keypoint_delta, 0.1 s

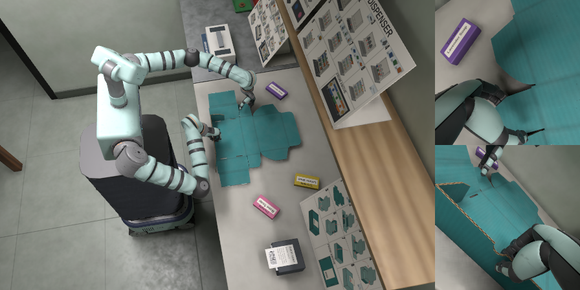R -81 1476 863, 0 100 0, 99 0 10, 0, tips 13 32 104, 18 40 105, 3 41 104. L 73 1492 1057, -45 82 -35, -65 -57 -50, 43, tips 12 -11 104, 18 -67 105, 3 -68 105. Base. Camera 1526, -4 87 49, 100 4 0

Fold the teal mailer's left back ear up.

R501505500498501500498501500t506534480i497477486m502490494 L500500500504503502498498497t500500500i500502500m500500499
